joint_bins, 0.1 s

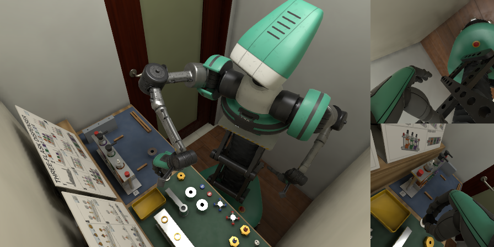R joints 118 28 -119 99 94 -105 156, 465 -176 1006, 0 0 -100, -6 -100 0, 18, tips 14 30 124, 23 62 126, 5 63 125, -10 43 56, -22 42 51. L joints -57 17 9 136 -148 102 -87, 20 205 748, -38 -75 -54, 29 -65 70, 96, tips 15 12 123, 21 -106 124, 4 -106 125, -13 -107 122, -28 -104 102. Torso joints 285. Base. Camera 785 162 1846, -54 -38 -76, -57 82 0

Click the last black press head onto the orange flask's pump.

128 128 128 128 128 128 128 9 128 128 128 128 128 128 128 128 128 128 128 128 128 128 128 128 128 128 128 128 128 128 255 128 128 128 128 128 128 128 128 128 128 128 128 128 128 128 128 128 127 127
